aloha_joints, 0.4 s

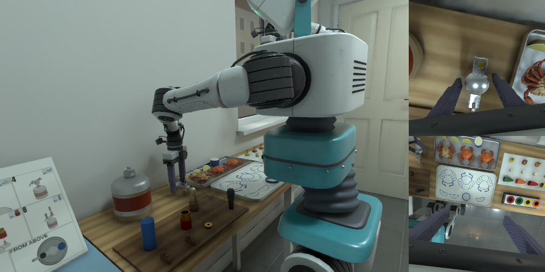R joints 166 62 -129 100 -53 115 -146, 330 -370 482, 0 0 -100, 0 -100 0, 128. L joints 83 2 -113 49 -79 68 64, 564 44 37, -1 0 -100, 31 -95 0, 72. Torso joints 404. Base. Camera -166 671 441, 65 -73 -20, -75 -66 -6
[1.452, 0.030, -1.975, 0.847, -1.379, 1.191, 1.124, 0.56, 2.901, 1.078, -2.254, 1.739, -0.930, 2.011, -2.543, 1.00, 0.404, 0.000, 0.000, 0.000]

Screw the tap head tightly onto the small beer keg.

[1.450, 0.028, -1.975, 0.844, -1.380, 1.189, 1.123, 0.25, 2.901, 1.078, -2.254, 1.739, -0.930, 2.011, -2.543, 1.00, 0.404, 0.000, 0.000, 0.000]
